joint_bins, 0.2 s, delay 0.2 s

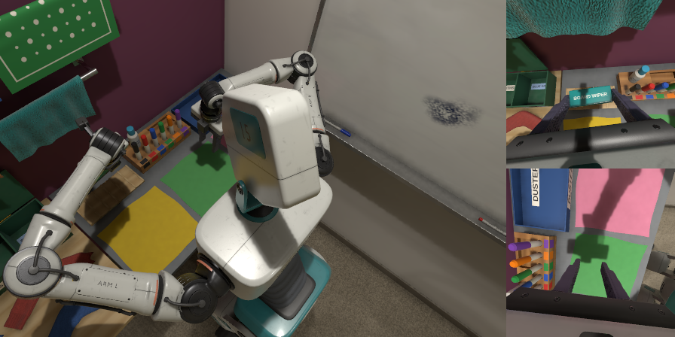R joints 114 45 -98 118 -77 88 -18, 404 -166 873, 10 0 -99, -99 0 -10, 51. L joints 124 36 -106 106 -91 79 75, 539 157 949, 49 5 -87, 11 -99 1, 99. Torso joints 207. Base. Camera -91 298 1799, 29 -45 -85, -76 -64 8

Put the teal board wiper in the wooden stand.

128 128 128 128 128 128 128 101 128 128 128 128 128 128 128 177 128 128 128 112
